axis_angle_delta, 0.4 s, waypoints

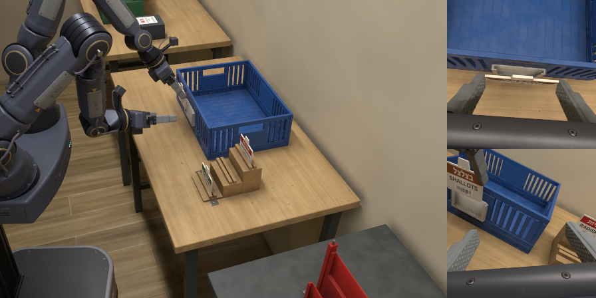R 458 116 179, 84 48 -26, 55 -73 42, 109. L 507 300 170, 55 7 -83, 25 -96 8, 89. Base. Camera 517 -1111 1024, 9 78 -62, 100 -7 5

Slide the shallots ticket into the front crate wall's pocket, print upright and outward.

right position: 0.0 0.0 0.0
left position: 0.7 0.2 -0.1; rotation: -0.15 0.06 0.99 0.5; gripper: 8.6
base: 0.0 0.0 0.0
